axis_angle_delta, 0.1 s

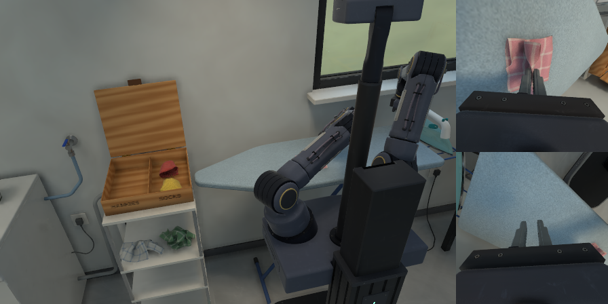R 421 -479 1041, 0 0 -100, -65 76 0, 20. L 455 -131 921, 7 59 -80, 11 80 59, 4. Base. Camera -699 456 1745, 84 -13 -53, -19 -98 -7

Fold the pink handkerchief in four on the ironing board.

right position: 0.0 0.0 0.0
left position: -0.2 -0.5 -0.7; rotation: -0.10 -0.61 -0.78 0.6; gripper: 0.0
base: 0.0 0.0 0.0
